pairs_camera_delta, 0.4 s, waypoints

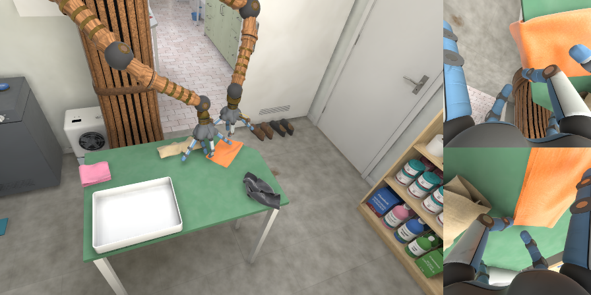R -75 30 1363, 7 87 49, 50 40 -77, 28, tips 0 -24 179, 144 0 160, 0 24 179, -143 0 160. L 43 -98 1508, -9 71 70, 17 71 -69, 37, tips 0 28 179, 144 0 159, 0 -28 179, -145 0 159. Base. Camera 1860, 9 -70 -70

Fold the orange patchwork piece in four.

R: position x=-19 y=-28 z=-62 rotation rx=+2.5 ry=+5.9 rz=-7.3 grip=+1 thumb thumb_x=+0 thumb_y=+0 thumb_z=+0 index index_x=+3 index_y=+0 index_z=-3 middle middle_x=+0 middle_y=+0 middle_z=+0 ring ring_x=-2 ring_y=+0 ring_z=-2 | L: position x=+22 y=-44 z=-14 rotation rx=-3.2 ry=-21.9 rz=-14.3 grip=+1 thumb thumb_x=+0 thumb_y=+0 thumb_z=+0 index index_x=+2 index_y=+0 index_z=-2 middle middle_x=+0 middle_y=+0 middle_z=+0 ring ring_x=-1 ring_y=+0 ring_z=-1
